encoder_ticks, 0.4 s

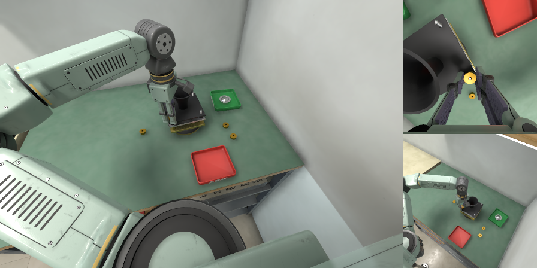R joints -59 109 78 116 68 92 56, 639 -23 116, 0 0 -100, -90 44 0, 24. Torso joints 597. Base. Head -15 52. Camera 229 -20 520, 60 -16 -79, -26 -96 0
1378,3287,2938,3373,2821,3090,2690,24,597,0,0,2048,1875,2638

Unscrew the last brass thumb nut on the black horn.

1375,3298,2943,3372,2814,3082,2098,15,597,0,0,2048,1875,2638
